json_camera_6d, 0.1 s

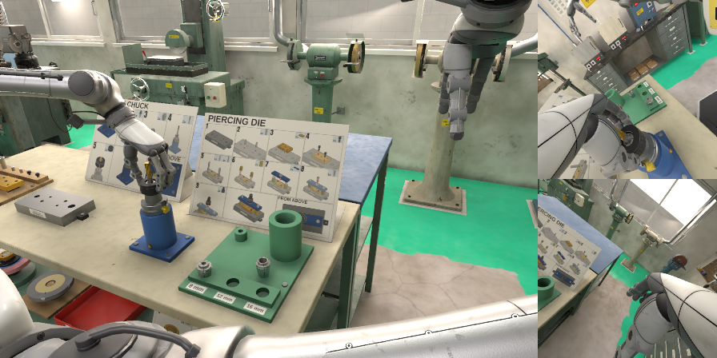R 253 -87 500, 3 90 44, 41 -41 81, 104, tips 9 -10 133, 25 112 135, 7 113 135, -11 113 131. L -276 9 840, 2 89 45, -94 -14 33, 43, tips 14 -20 134, 26 -79 135, 6 -79 135, -11 -47 60. Base. Camera 1400, -3 -90 -44
{"right": {"position": [0.253, -0.087, 0.500], "rotation": [-0.912, -0.159, 0.378, 0.409, -0.411, 0.815], "gripper": 0.104, "thumb": [0.009, -0.010, 0.133], "index": [0.025, 0.112, 0.135], "middle": [0.007, 0.113, 0.135], "ring": [-0.011, 0.113, 0.131]}, "left": {"position": [-0.276, 0.009, 0.840], "rotation": [-0.353, 0.428, -0.832, -0.935, -0.139, 0.325], "gripper": 0.043, "thumb": [0.014, -0.020, 0.134], "index": [0.026, -0.079, 0.135], "middle": [0.006, -0.079, 0.135], "ring": [-0.011, -0.047, 0.060]}, "base": [0.000, 0.000, 0.000]}

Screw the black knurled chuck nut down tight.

{"right": {"position": [0.253, -0.087, 0.500], "rotation": [-0.912, -0.159, 0.378, 0.409, -0.411, 0.814], "gripper": 0.104, "thumb": [0.009, -0.010, 0.133], "index": [0.025, 0.112, 0.135], "middle": [0.007, 0.113, 0.135], "ring": [-0.011, 0.113, 0.131]}, "left": {"position": [-0.275, 0.009, 0.840], "rotation": [-0.757, 0.305, -0.578, -0.653, -0.317, 0.688], "gripper": 0.028, "thumb": [0.014, -0.048, 0.127], "index": [0.024, -0.064, 0.132], "middle": [0.007, -0.065, 0.130], "ring": [-0.012, -0.046, 0.060]}, "base": [0.000, 0.000, 0.000]}
